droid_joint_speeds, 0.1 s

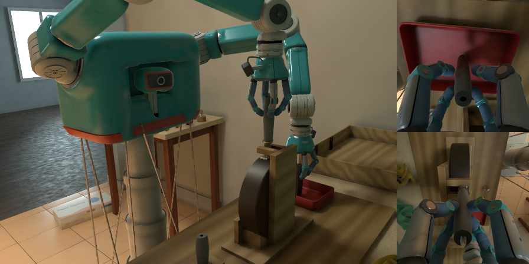R joints 124 19 -115 70 -41 68 104, 477 10 337, 0 0 -100, -67 75 0, 19, tips 0 -16 122, 16 0 121, 0 16 121, -16 0 122. L joints 95 46 -126 96 -79 40 102, 457 252 93, 1 0 -100, 73 68 1, 36, tips 0 25 122, 24 0 122, 0 -24 122, -24 0 122. Torso joints 539. Base. Camera 836 -669 500, -63 73 -26, 77 64 -4

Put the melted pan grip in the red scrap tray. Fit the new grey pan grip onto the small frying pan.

[-0.05, -0.04, 0.00, -0.07, -0.01, 0.01, -0.02, 0.97, 0.000, 0.000, 0.000, 0.000, 0.000, 0.000, 0.000, 0.000, 0.000, 0.000, 0.000, 0.000, 0.22, 0.31, 0.15, 0.20, 0.26, 0.23, -0.26, 0.65, 0.000, 0.000, 0.000, 0.010, 0.000, 0.002, 0.000, -0.010, 0.002, 0.000, 0.000, 0.000, 0.000, 0.000, 0.000, 0.00]
